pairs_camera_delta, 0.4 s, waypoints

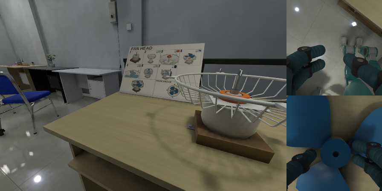R 633 25 397, 10 87 49, 97 2 -24, 51, tips 0 -34 145, 12 34 147, -12 34 147. L -283 -136 87, 0 94 34, 99 -4 12, 25, tips 0 22 145, 12 -21 146, -12 -21 146. Base. Camera 196, 0 -94 -34

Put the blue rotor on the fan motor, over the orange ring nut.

R: position x=+0 y=+0 z=+0 grip=-11 thumb thumb_x=+0 thumb_y=+6 thumb_z=+0 index index_x=+0 index_y=-6 index_z=+0 middle middle_x=+0 middle_y=-7 middle_z=+0 | L: position x=+0 y=+0 z=+0 grip=+1 thumb thumb_x=+0 thumb_y=-1 thumb_z=+1 index index_x=+0 index_y=+0 index_z=+0 middle middle_x=+0 middle_y=+0 middle_z=+0 | base forward=+0 left=+0 turn_left=+0.0
